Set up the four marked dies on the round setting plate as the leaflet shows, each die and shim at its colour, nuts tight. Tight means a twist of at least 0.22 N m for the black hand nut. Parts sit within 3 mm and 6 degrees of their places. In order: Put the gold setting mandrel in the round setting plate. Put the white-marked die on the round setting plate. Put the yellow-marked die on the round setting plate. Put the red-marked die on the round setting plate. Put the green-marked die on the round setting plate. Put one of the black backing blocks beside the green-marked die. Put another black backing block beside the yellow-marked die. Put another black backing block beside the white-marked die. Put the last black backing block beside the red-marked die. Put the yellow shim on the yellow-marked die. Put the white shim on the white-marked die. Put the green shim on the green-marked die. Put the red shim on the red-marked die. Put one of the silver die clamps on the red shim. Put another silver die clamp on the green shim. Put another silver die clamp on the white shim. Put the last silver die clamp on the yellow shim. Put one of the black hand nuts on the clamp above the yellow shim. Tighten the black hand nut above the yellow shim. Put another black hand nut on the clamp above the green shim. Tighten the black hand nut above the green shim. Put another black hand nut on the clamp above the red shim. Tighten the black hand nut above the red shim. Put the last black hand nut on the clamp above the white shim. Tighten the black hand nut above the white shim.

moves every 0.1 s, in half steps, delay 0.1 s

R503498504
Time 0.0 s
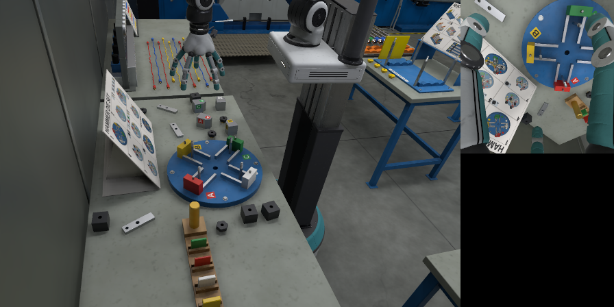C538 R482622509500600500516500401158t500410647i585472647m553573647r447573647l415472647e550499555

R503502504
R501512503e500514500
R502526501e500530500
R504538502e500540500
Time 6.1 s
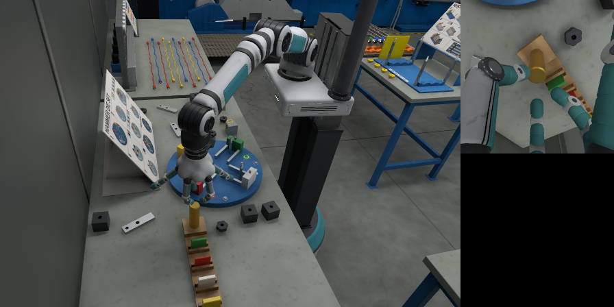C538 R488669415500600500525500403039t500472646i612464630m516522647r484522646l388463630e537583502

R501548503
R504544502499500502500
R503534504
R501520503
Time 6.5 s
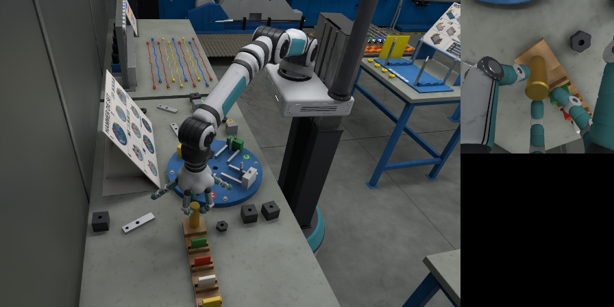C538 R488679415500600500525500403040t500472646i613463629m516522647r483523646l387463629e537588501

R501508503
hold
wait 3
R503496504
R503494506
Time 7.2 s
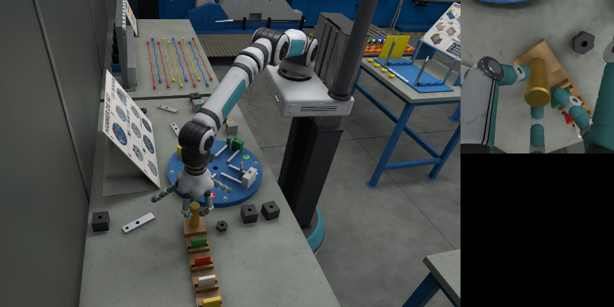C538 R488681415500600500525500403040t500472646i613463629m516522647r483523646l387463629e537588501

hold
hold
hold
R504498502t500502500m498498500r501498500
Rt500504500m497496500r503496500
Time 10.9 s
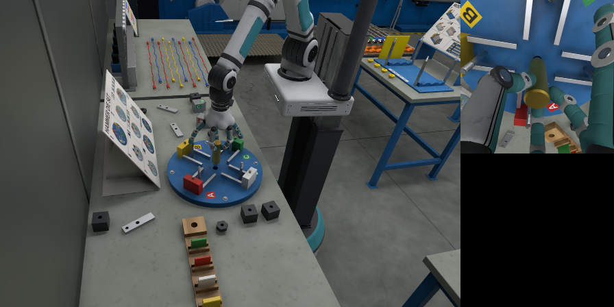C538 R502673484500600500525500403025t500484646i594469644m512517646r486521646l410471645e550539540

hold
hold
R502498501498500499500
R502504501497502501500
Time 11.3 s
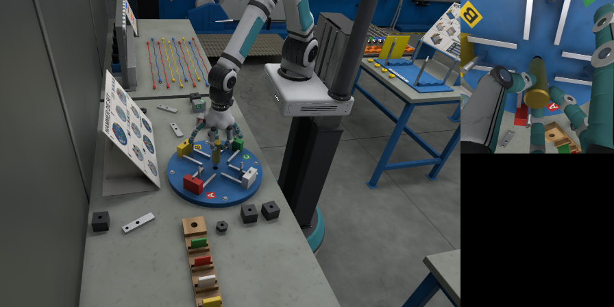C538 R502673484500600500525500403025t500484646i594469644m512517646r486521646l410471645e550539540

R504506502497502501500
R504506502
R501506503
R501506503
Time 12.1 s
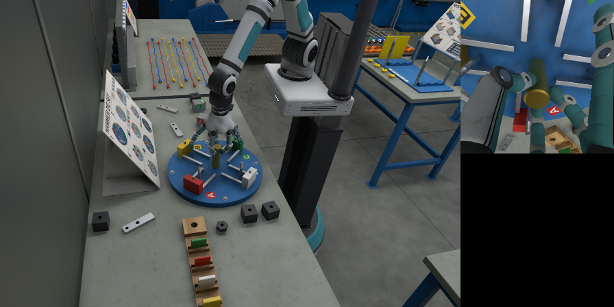C538 R502678484500600499524499403025t500484646i594469644m512517646r486521646l410471645e548541538

R501506503
R501506503
R502506501
hold
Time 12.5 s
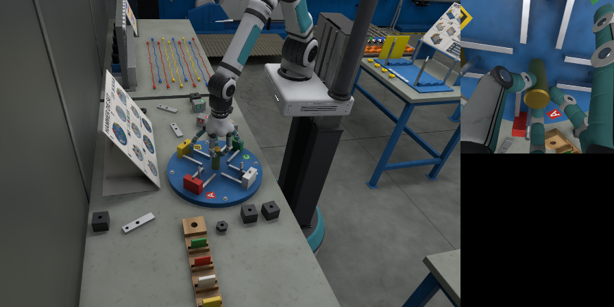C538 R502681484500600499524499403025t500484646i594469644m512517646r486521646l410471645e547542536

R503496504
R503496504
hold
R501500503t500519487m486484488r514483489
Rt500508496m494494496r505493497
R501498503t500499500m500500501r499500500
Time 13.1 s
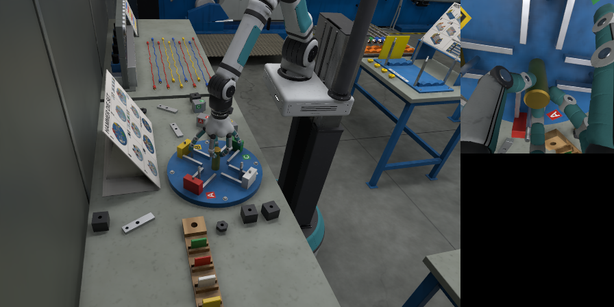C538 R502681484500600499524499403027t500483646i594469644m513517647r485521647l410471645e546542536

Rm500501500
Rr500501500
Rt500500499m500500499
Rt500498499m501502499r499502499
R504498502t500493500i505498497m503504499r497504499l493498497
Rt500491501i510497493r496504500l486495491
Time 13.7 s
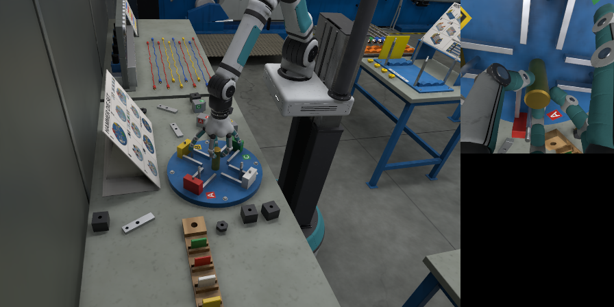C538 R502681484500600499524499403034t500479645i595469643m515520646r484524646l408470644e546542536

Rt500494501i510497493m501502500r498502500l486495491
Ri510497493r500499501l488496491
Ri510497492r501498500l490497493
Ri508497493r501497500l492498494
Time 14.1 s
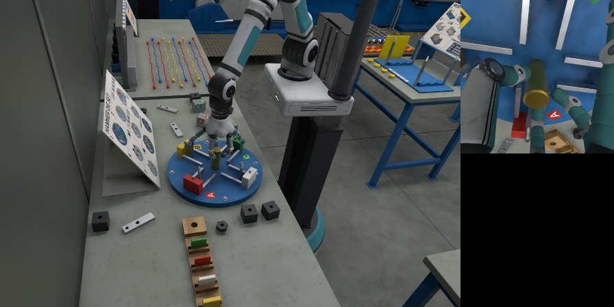C538 R502681484500600499524499403041t500473646i607465634m516522646r482525647l392465634e547542536

Rr502497500l495498496
R501498503
hold
Ri501500499r501499500
R501488503t500496500m502503500r498502500
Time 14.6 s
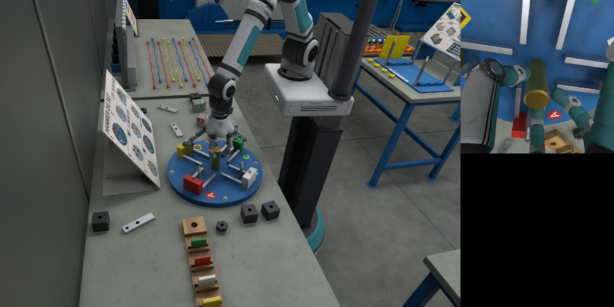C538 R502681484500600499524499403039t500473646i612463630m516522646r484523647l387463629e546542536

R501466503t500492500m504505500r496505500
R502446513500504500500t500490500m506508500r494508500
R503432536500514500500t500489500m507509501r493509500
R504444568500526500500
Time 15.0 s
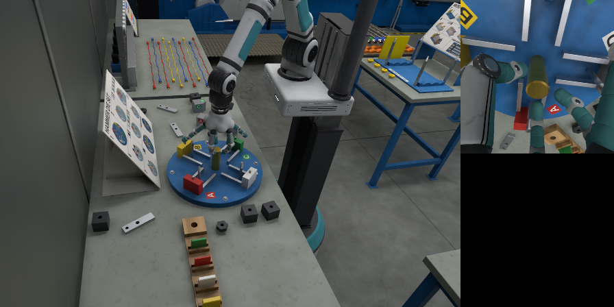C538 R502673486500600499522499402054t500464647i613463629m520528646r479528647l387463629e551537543

R505478600500538500500m503504500
R503508620501546498500
R502516626501548498500
R502516626500548500500
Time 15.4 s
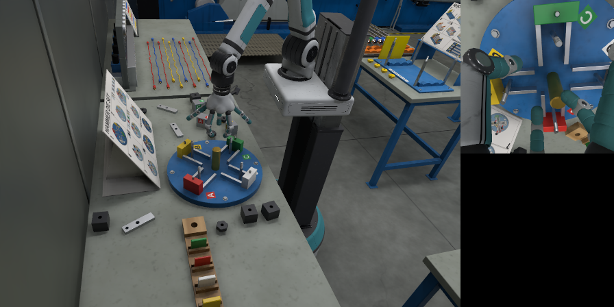C538 R502669508500600499492499400067t500459647i613463629m524533646r475533647l387463629e556532555

R503516624502550501500
R505518625503550499500
R505518625503548499500
R502516626503548499500
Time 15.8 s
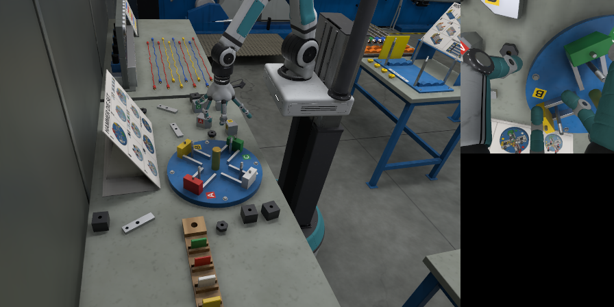C538 R502673535500600499456499410067t500459647i613463629m524534646r475533647l387463629e558530564

R502516626502548501500
R504518627502548501500
R502516626503550499500
R502516626503550499500
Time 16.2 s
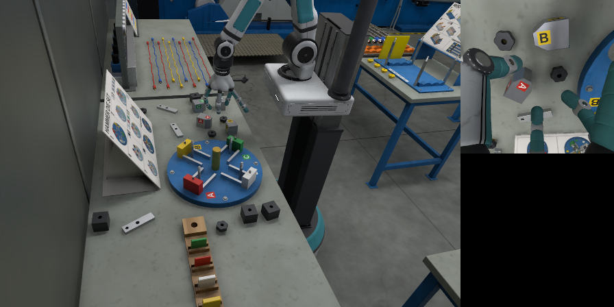C538 R503677562500600498427499431067t500459647i613463629m524534646r475533647l387463629e557529572

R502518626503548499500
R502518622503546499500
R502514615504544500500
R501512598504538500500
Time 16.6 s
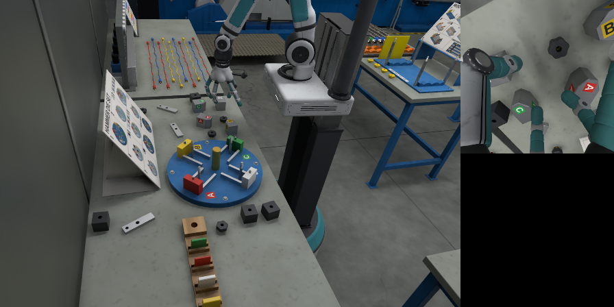C538 R503681588500600498408500462067t500459647i613463629m524534646r475533647l387463629e553531580

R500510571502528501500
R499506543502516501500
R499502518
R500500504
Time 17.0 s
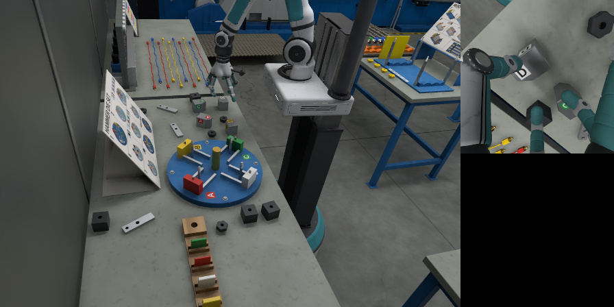C538 R502683601500600499402500479067t500459647i613463629m524534646r475533647l387463629e550532584

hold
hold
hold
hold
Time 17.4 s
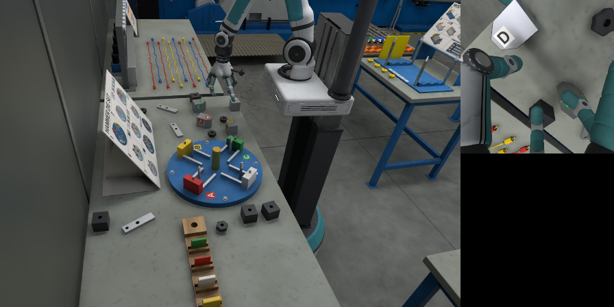C538 R502683602500600500402500479067t500459647i613463629m524534646r475533647l387463629e550532584

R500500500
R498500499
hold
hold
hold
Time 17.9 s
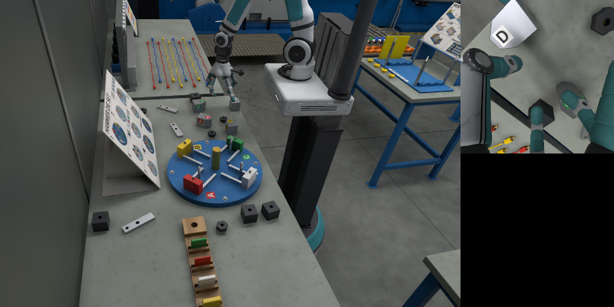C538 R502683601500600500402500479067t500459647i613463629m524534646r475533647l387463629e550532584

R502484501
R502470501
R503456499
R503450499
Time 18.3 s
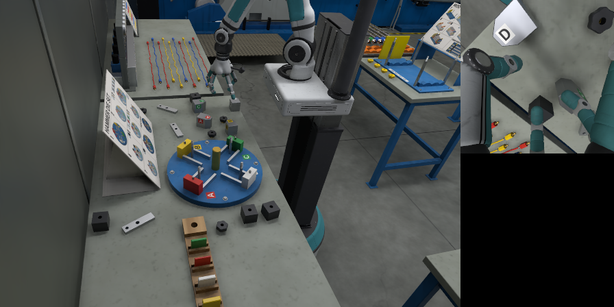C538 R502677601500600500402500479067t500458647i613463629m524534646r475533647l387463629e556530582

R502456501
R502470501
R499484502
hold
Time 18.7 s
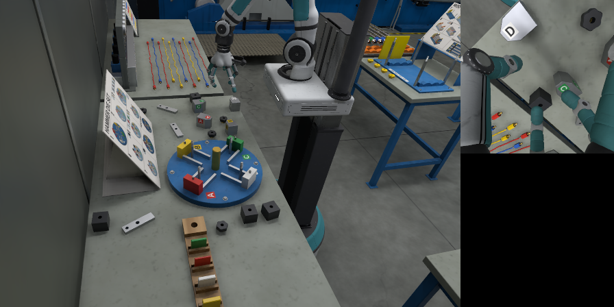C538 R502670601500600500402500479067t500459647i613463629m524534646r475533647l387463629e562528580

hold
R502500501
hold
B500506500
B499515500
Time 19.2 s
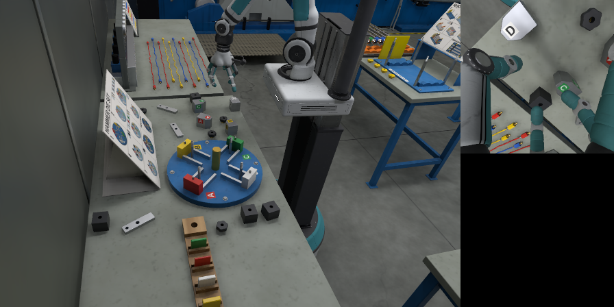C538 R502670601500600500402500479067t500459647i613463629m524534646r475533647l387463629e562528579

B498526500
B497536500
B496545500
B496551501
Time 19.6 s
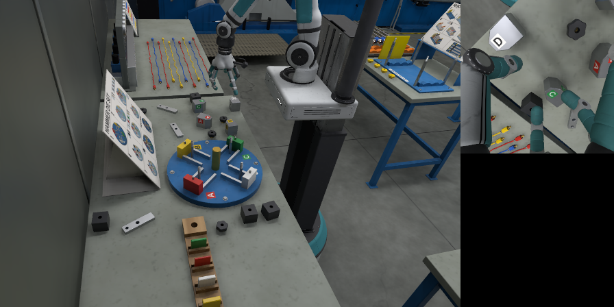C538 R505670589500600500402500479067t500459647i613463629m524534646r475533647l387463629e566528565

B496556501
B495558500
B495559500
B496557500
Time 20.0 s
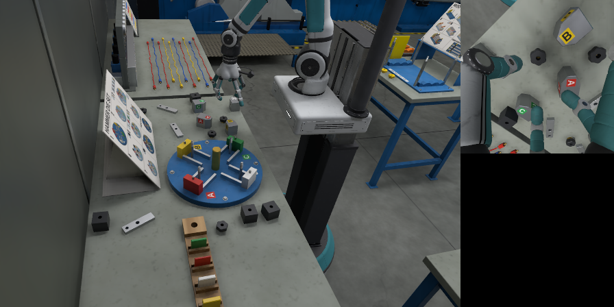C538 R511670565500600500402500478067t500459647i613463629m524534646r475533647l387463629e572528540

B496554500
B496548501
B497540501
B498531500
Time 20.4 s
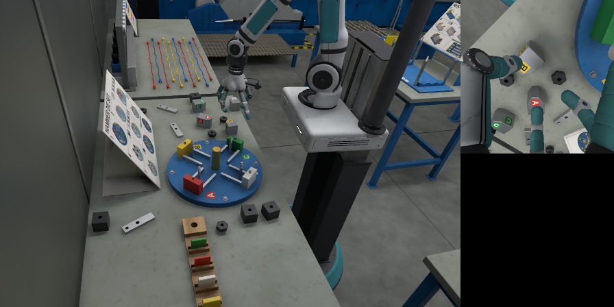C538 R517670542500600500402500478067t500459647i613463629m524534646r475533647l387463629e577528520

B498521500
B499510500
hold
hold
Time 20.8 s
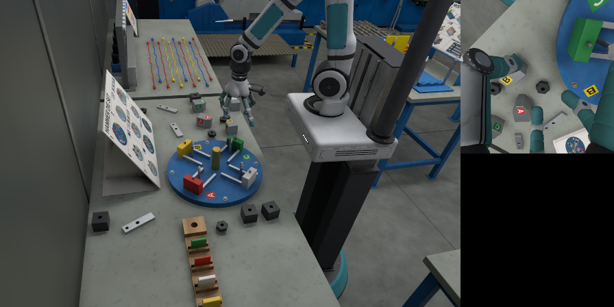C538 R518670535500600500402500478067t500459647i613463629m524534646r475533647l387463629e578528514

hold
hold
hold
hold
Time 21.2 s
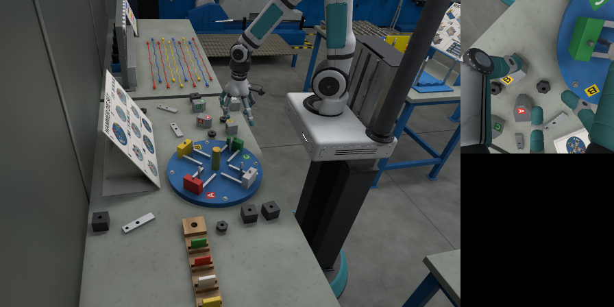C538 R518670536500600500402500478067t500459647i613463629m524534646r475533647l387463629e578528514

hold
R501504523
R504508548
R506512574500498500500
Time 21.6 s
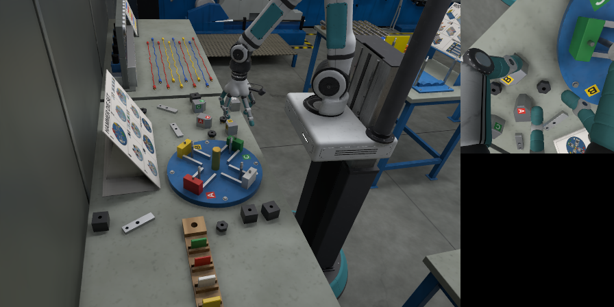C538 R518671539500600500402500478067t500459647i613463629m524534646r475533647l387463629e577529516

R507516592
R506518603500498500500
R506520606
R506520606503498499500
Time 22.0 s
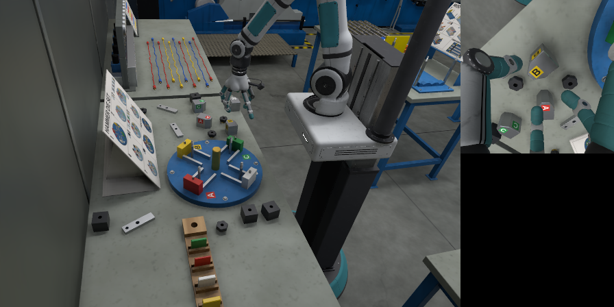C538 R519675559500600499403499477067t500459647i613463629m524534646r475533647l387463629e570532526

R506520606503498499500
R508518607502498501500
R508518607502498501500
R506518601503498499500
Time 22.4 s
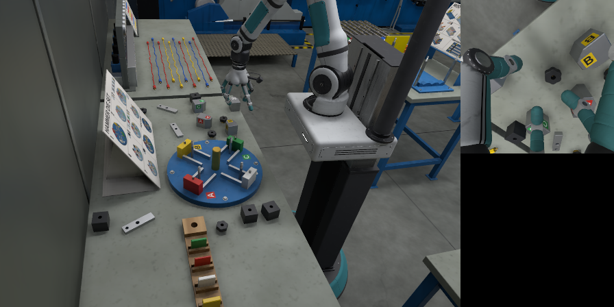C538 R520679582499600499403499475067t500459647i613463629m524534646r475533647l387463629e565538539

R504518593503498499500
R504512573
R505508550502498501500
R504502522
